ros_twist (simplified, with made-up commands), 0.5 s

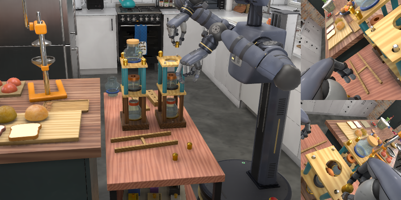R 461 81 364, 0 0 -100, 94 35 0, 8, tips 15 29 124, 16 60 125, 7 45 63, -10 42 56, -22 42 51. L 470 321 263, 0 0 -100, -100 0 0, 35, tips 15 -22 124, 24 -71 125, 6 -72 125, -10 -40 66, -21 -39 60. Base. Camera 865 1621 699, -17 -92 -36, -98 18 0

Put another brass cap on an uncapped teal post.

right_twist: {linear: {x: -0.001, y: 0.003, z: -0.021}, angular: {x: 0.00, y: 0.00, z: 0.00}}
right_gripper: {position: 0.000}
right_thumb: {thumb_x: 0.000, thumb_y: 0.000, thumb_z: 0.000}
right_index: {index_x: 0.000, index_y: 0.000, index_z: 0.000}
right_middle: {middle_x: 0.000, middle_y: 0.000, middle_z: 0.000}
right_ring: {ring_x: 0.000, ring_y: 0.000, ring_z: 0.000}
right_little: {little_x: 0.000, little_y: 0.000, little_z: 0.000}
left_twist: {linear: {x: 0.000, y: 0.000, z: 0.000}, angular: {x: 0.00, y: 0.00, z: 0.00}}
left_gripper: {position: 0.035}
left_thumb: {thumb_x: 0.000, thumb_y: 0.000, thumb_z: 0.000}
left_index: {index_x: 0.000, index_y: 0.000, index_z: 0.000}
left_middle: {middle_x: 0.000, middle_y: 0.000, middle_z: 0.000}
left_ring: {ring_x: 0.000, ring_y: 0.000, ring_z: 0.000}
left_little: {little_x: 0.000, little_y: 0.000, little_z: 0.000}
cmd_vel: {linear: {x: 0.000, y: 0.000}, angular: {z: 0.000}}
